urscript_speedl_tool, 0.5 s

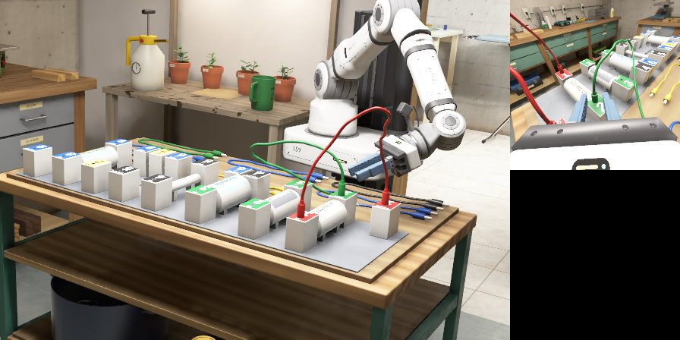R 245 433 1524, -88 40 -27, -30 -1 95, 28. Base. Camera 1424, 2 28 96, 100 -6 0

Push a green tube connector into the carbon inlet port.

speedl(in_tool([-0.019, 0.056, -0.042, -0.09, -0.60, -0.15]), a=5)
rq_move(189)
set_base([0.000, 0.000, 0.000])
